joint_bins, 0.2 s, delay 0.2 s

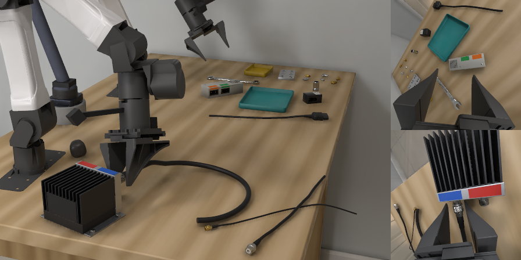R joints -1 -8 133 46 110 -70, 295 -399 52, 14 -34 -93, -91 33 -25, 36. L joints -38 -24 137 45 59 77, 316 343 121, 58 -20 -79, -79 -38 -48, 75. Camera 636 -1279 510, -21 91 -36, 97 23 1

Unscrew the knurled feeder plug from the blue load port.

150 111 185 26 167 125 108 128 128 128 128 128 128 255
